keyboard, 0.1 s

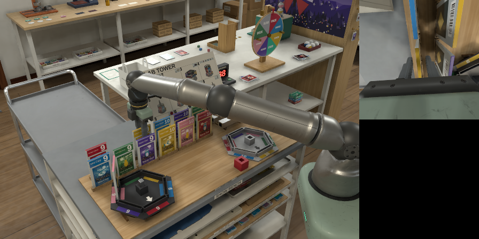R -165 759 1124, 0 100 0, 60 0 -80, 30. Base. Camera 1741, -1 53 85, 100 2 0

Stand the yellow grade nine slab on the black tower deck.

> f1
